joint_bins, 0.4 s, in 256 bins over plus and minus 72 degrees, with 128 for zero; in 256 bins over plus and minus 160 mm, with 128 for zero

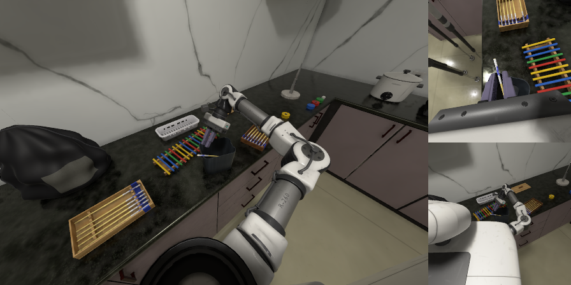R joints 64 93 -84 85 -48 103 -95, 697 -92 1054, -35 54 -77, 84 55 0, 14. Torso joints 680. Base. Head -14 43. Camera 250 -20 1477, 71 -17 -68, -24 -97 0

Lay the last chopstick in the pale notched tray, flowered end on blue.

132 125 127 139 127 122 133 32 128 128 128 128 128 128
